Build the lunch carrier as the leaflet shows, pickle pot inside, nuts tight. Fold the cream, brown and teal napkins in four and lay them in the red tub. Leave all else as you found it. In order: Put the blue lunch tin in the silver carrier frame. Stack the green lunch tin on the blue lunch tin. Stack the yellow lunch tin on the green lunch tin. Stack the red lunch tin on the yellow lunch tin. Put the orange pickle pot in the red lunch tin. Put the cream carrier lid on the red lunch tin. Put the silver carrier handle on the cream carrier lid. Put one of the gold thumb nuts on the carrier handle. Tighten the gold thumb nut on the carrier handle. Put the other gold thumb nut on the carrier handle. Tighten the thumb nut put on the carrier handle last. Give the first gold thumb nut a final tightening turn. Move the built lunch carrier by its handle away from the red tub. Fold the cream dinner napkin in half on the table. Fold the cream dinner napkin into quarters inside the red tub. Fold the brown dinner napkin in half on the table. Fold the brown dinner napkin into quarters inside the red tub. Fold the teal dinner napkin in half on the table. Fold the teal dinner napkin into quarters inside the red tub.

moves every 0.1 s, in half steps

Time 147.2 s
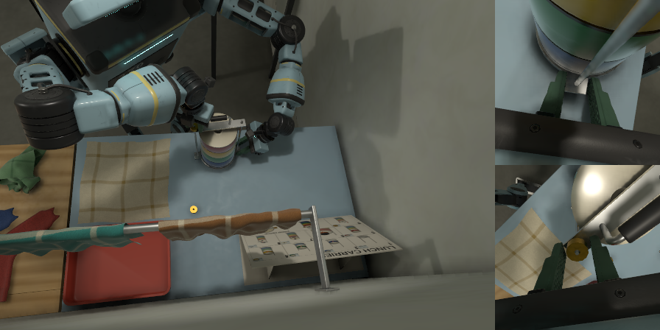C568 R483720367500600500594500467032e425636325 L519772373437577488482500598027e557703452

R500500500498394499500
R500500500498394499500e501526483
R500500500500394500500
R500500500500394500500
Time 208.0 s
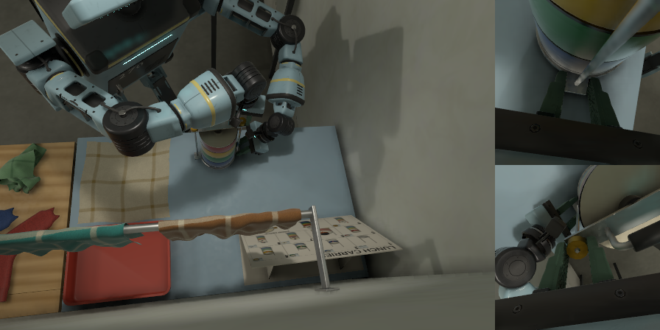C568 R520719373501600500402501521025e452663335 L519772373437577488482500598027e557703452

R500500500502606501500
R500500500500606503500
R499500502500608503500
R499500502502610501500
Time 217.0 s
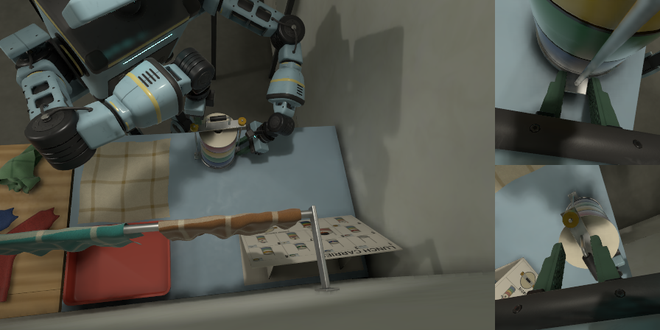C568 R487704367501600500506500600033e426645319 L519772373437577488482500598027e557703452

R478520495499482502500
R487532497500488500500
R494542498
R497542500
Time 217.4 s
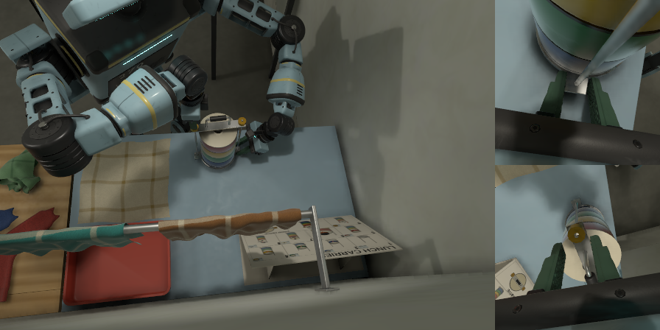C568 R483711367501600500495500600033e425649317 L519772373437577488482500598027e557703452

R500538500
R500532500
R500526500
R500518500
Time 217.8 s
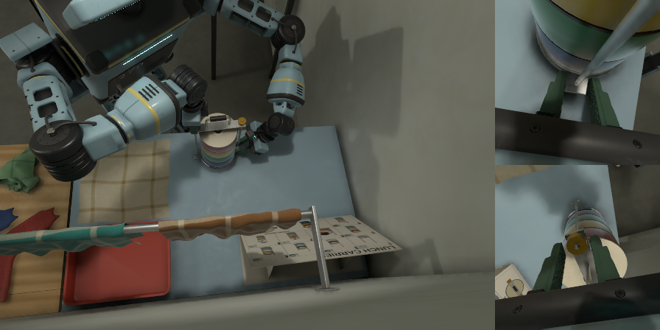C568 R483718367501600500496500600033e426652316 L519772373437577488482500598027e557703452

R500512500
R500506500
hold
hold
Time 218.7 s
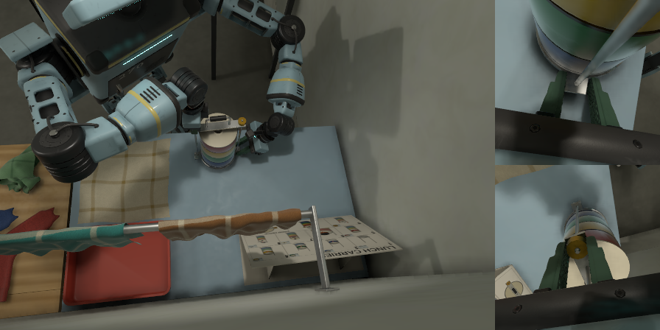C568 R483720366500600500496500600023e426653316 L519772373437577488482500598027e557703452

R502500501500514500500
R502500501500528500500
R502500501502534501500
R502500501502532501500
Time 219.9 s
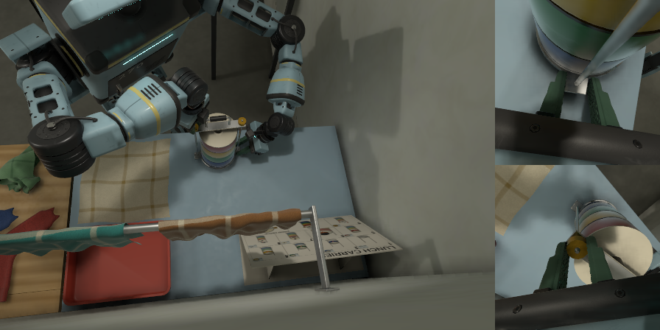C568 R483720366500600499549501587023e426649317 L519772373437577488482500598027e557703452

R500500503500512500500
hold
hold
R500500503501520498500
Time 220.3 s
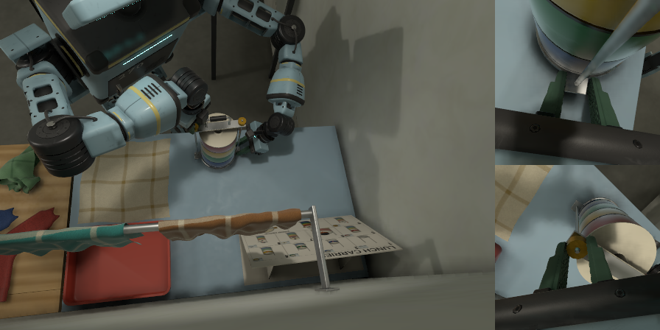C568 R483720366500600499554501584023e426649318 L519772373437577488482500598027e557703452

R500500503501538498500
R500500503502546501500
R500500503502544501500
R502500501500528500500
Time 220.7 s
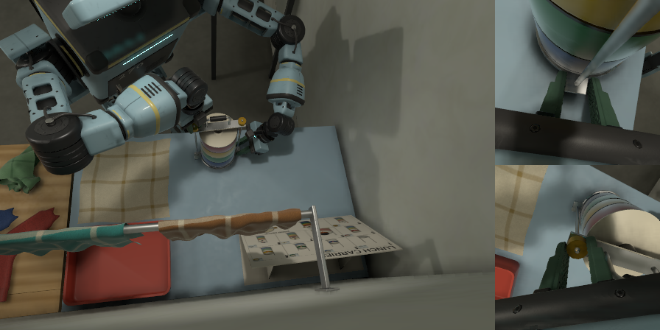C568 R483720366500600499574500568023e426647318 L519772373437577488482500598027e557703452

hold
hold
R502500501501522498500e498486506
R500500503501540498500
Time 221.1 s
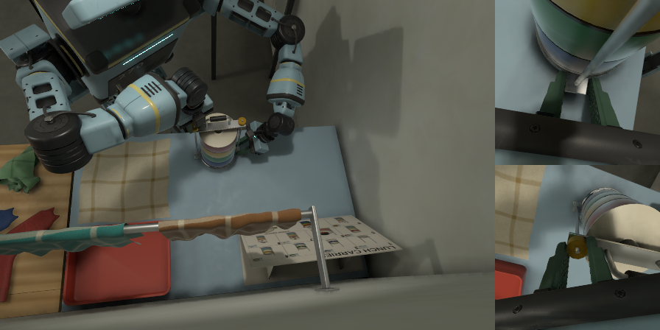C568 R483720366500600499582500557023e425646319 L519772373437577488482500598027e557703452

R500500503500546500500
R500500503502544501500
R502500501502528501500
hold
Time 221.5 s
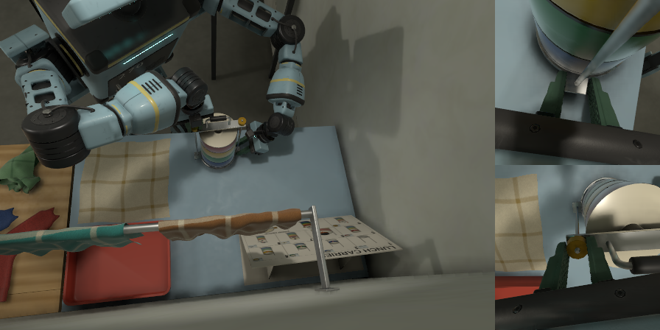C568 R483720366500600500595500532023e425643320 L519772373437577489483500598027e557703452

R502500501500504500500
hold
hold
R503500502501520498500
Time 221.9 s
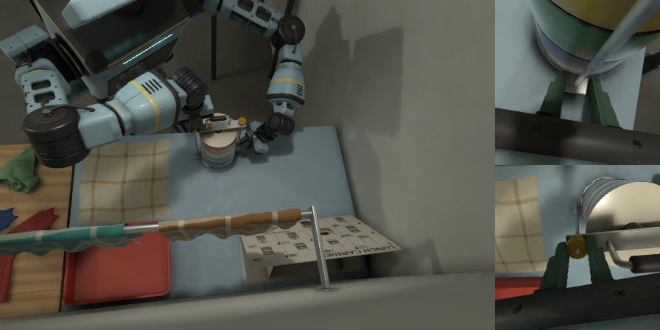C568 R483720366500600499595500530023e425643320 L519772373437577489483500598027e557703452

R503500502501538498500
R503500502500546500500
R503500502500544500500
R503500502501528498500
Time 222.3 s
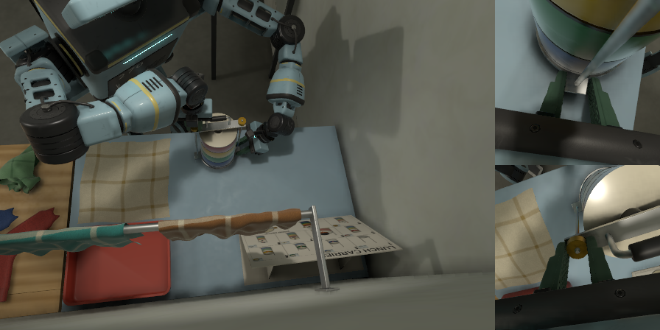C568 R483720366500600499600500501023e425641321 L519772373437577489483500599027e557703452

R502500501501512498500
hold
hold
R503500502500520500500
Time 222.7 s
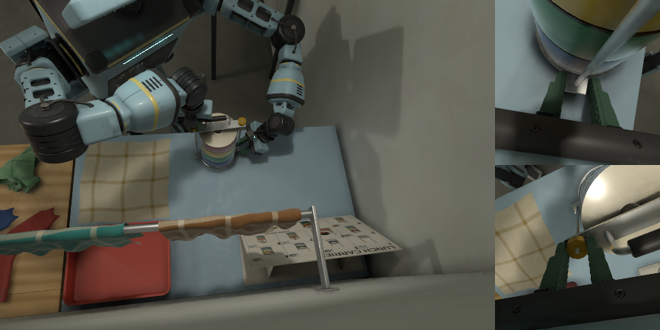C568 R483720366500600500600500496023e425641321 L519772373437577489483500599027e557703452

R503500502500540500500
R503500502501548498500
R503500502501544498500
R504500501501528498500
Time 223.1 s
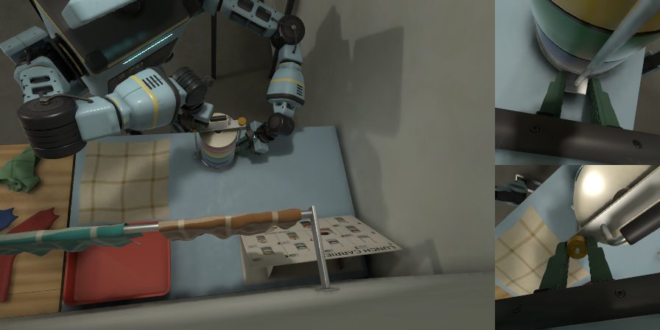C568 R483720366500600499594500467023e425638323 L519772373437577489483500599027e557703452

hold
hold
R504500501500502500510
R504500501500502500509
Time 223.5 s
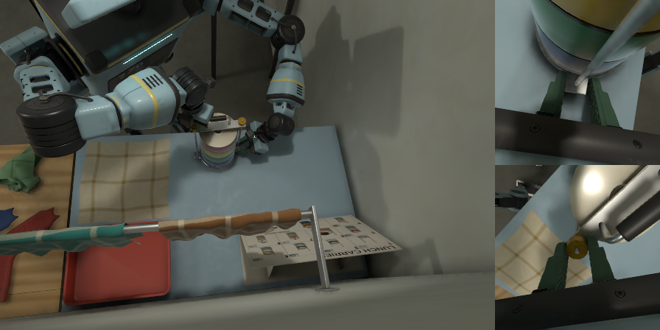C568 R483720367500600499593500463033e425638323 L519772373437577489483500599027e557703452

R500500500
hold
R500500500501494498500
R500500500500456500500
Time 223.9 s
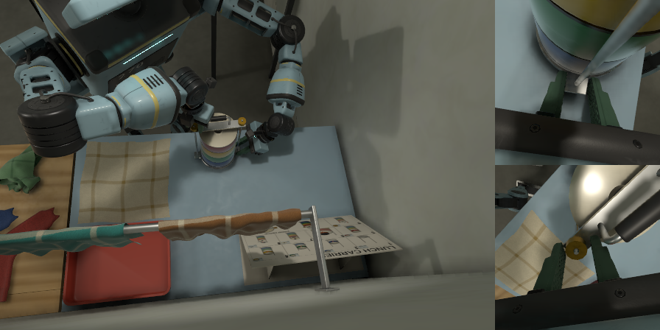C568 R483720367500600500593500464032e425638323 L519772373437577489483500599027e557703452

R500500500500418500500
R500500500500400500500e501524486
R500500500498396499500
R500500500498396499500
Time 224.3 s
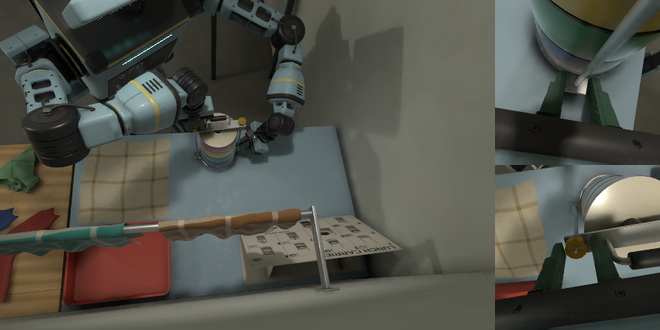C568 R483720367500600500598500522032e425644320 L519772373437577489483500599027e557703452

R498500499500396500500
R500500500500396500500e502524488
R500500500498396499500
R500500500498396499500
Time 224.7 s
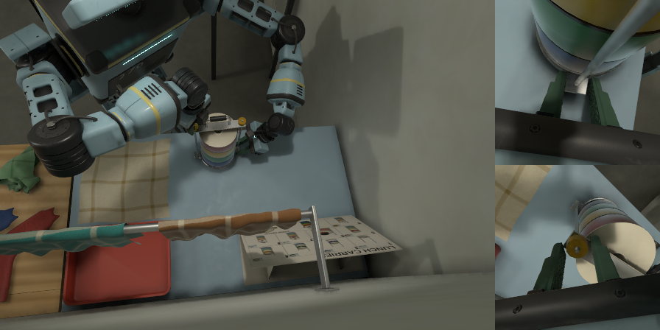C568 R483720367500600500545500590032e426650317 L519772373437577489483500599027e557703452

R500500500500396500500
R500500500500396500500e504518495
R500500500500398500500
R499498502498396499500
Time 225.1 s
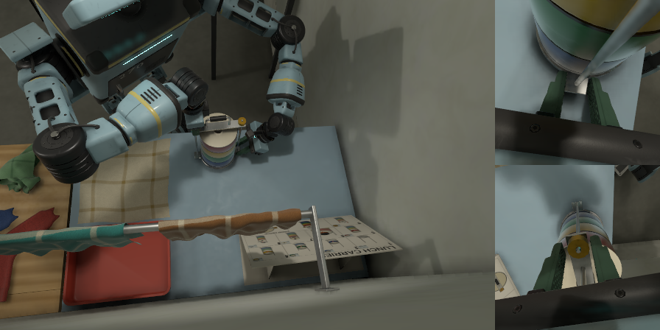C568 R483720367500600500468500595032e426654315 L519772373437577489483500599027e557703452

R500500500498396499500
R500500500500396500500e501514496
R500502500500404500500
R500500500500440500500
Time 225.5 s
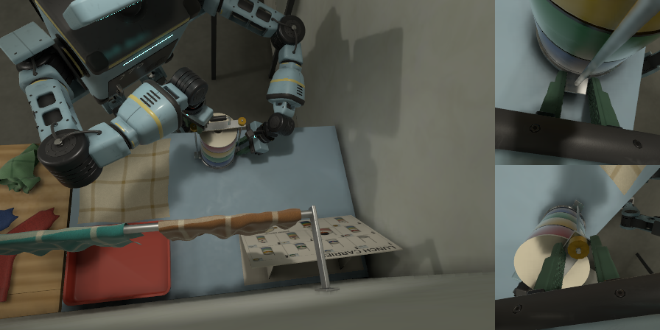C568 R483720367500600500411500547032e427659314 L519772373437577489483500599027e557703452

hold
hold
R500500500500500500500
R500500500500500500468
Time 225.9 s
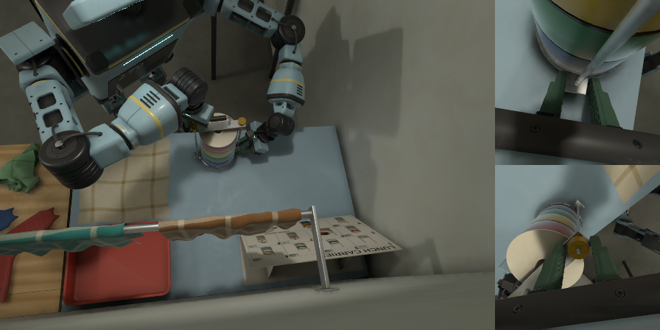C568 R483720366500600500407500538032e427659314 L519772373437577489483500599027e557703452

hold
hold
R503500500
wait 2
R503500500500520500500
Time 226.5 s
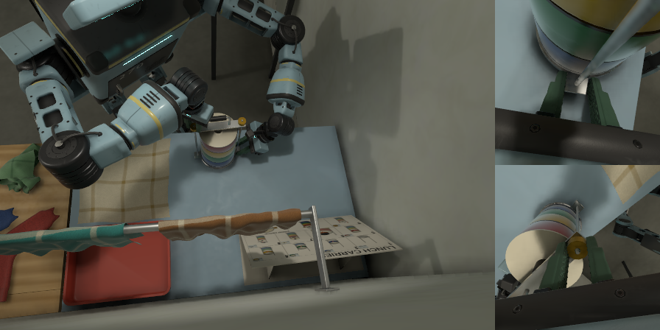C568 R483720367500600500408500539023e427659314 L519772373437577489483500599027e557703452

R503500500500540500500
R503500500500548500500
R503500500500546500500
R503500500500530500500
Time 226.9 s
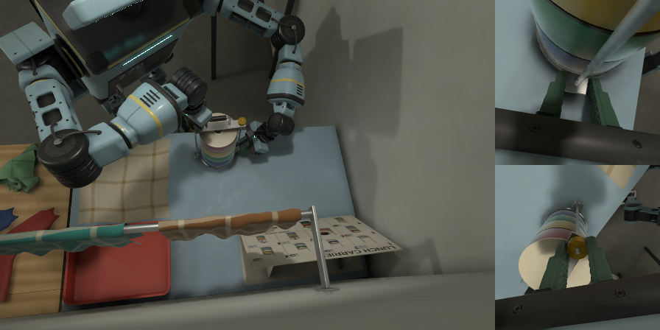C568 R483720367500600500424500565023e427658314 L519772373437577489483500599027e557703452

hold
hold
R503500500501524498500
R503500500500542500500
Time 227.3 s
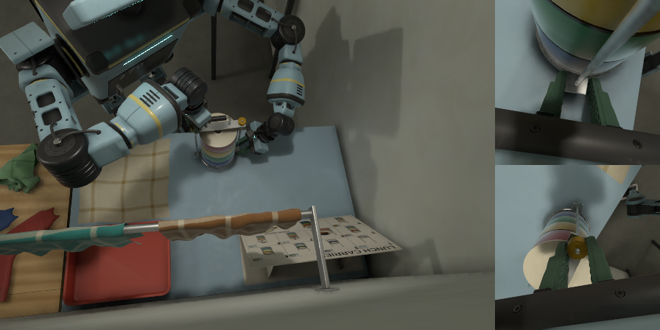C568 R483720367500600500432500574023e427658314 L519772373437577489483500599027e557703452

R503500500500548500500
R503500500500546500500e499484504
R503500500500530500500
R503500500500514500500
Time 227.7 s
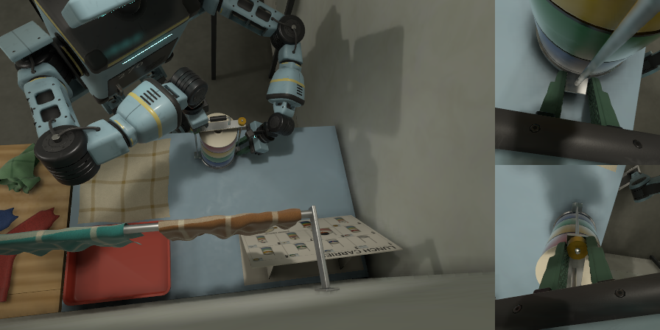C568 R483720367499600500452500588023e427655315 L519772373437577489483500599027e557703452

hold
hold
R503500500500522497500
R503500500501542498500
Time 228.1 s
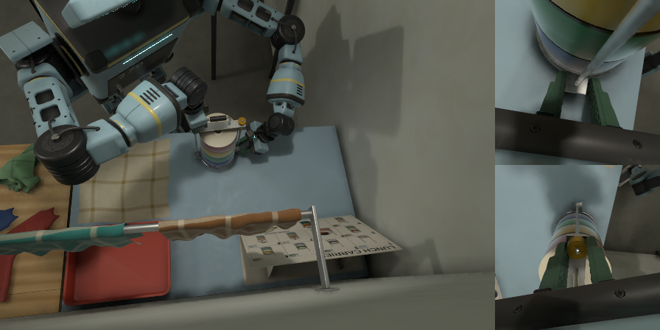C568 R483720367500600500461500592023e426655315 L519772373437577489483500599027e557703452

R503500500500550500500
R503500500500546500500
R503500500500530500500
hold
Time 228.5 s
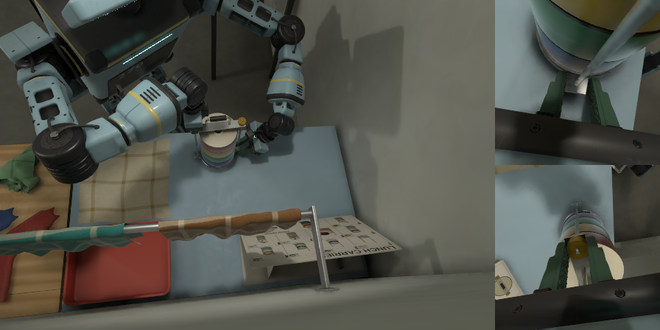C568 R483720367500600500484500599023e426654315 L519772373437577489483500599027e557703452

hold
R503500500500524500500
R503500500500544500500
R503500500500550500500
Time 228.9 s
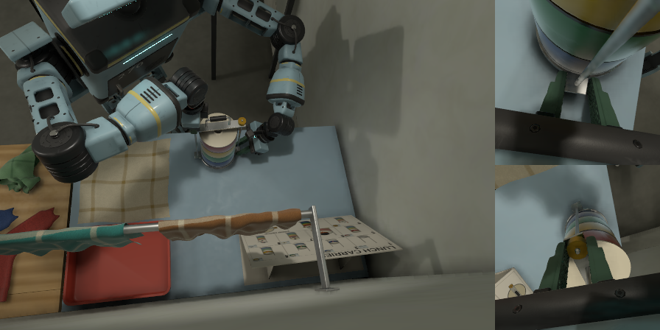C568 R483720367500600500504500600023e426653316 L519772373437577489483500599027e557703452

R503500500500546500500
R503500500498532499500
hold
R500500500500504500500
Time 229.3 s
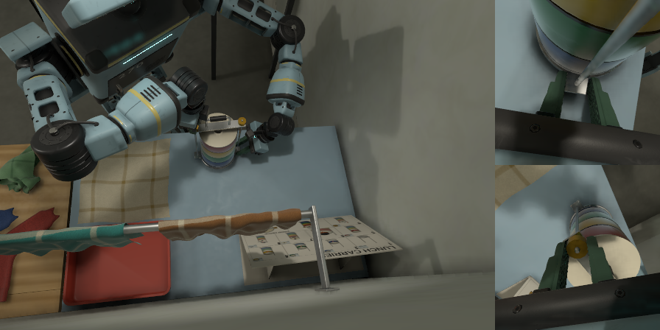C568 R483720367500600499521500598024e426652316 L519772373437577489483500599027e557703452

hold
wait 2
L500500500502498501510
L502498501502498501505
R500500500500500500510 L504494501500500500516
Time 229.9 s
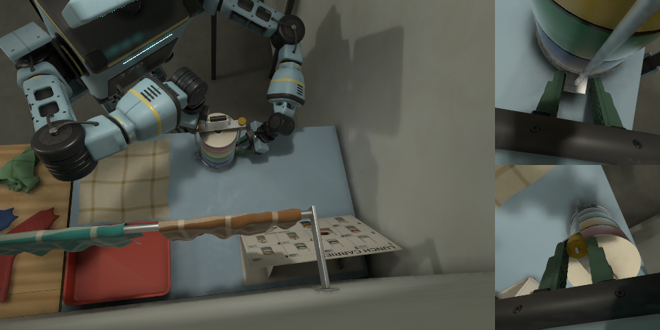C568 R483720367500600499521501598025e426652316 L519772373437577489482500598032e557703452

L512484502
R500498500 L520476503
R500494500 L528468507500498500500
R500490500e496486505 L534460509500498497500
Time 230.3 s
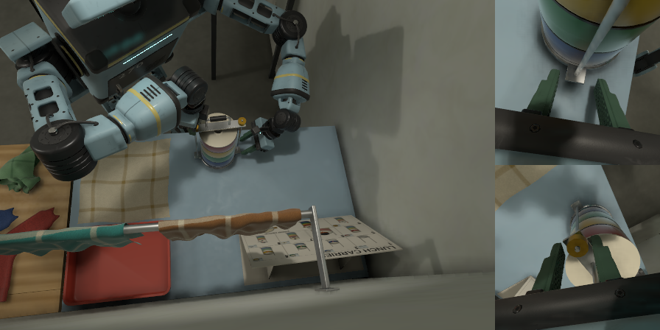C568 R483719367500600499521500598034e426652316 L524766374437577488482500598044e558700454

R500486500e495486503 L539454516501496493500
R500482500 L544448525500492490500
R500480500 L548444533501486486500
R500480500 L548440539501484483500e513448561
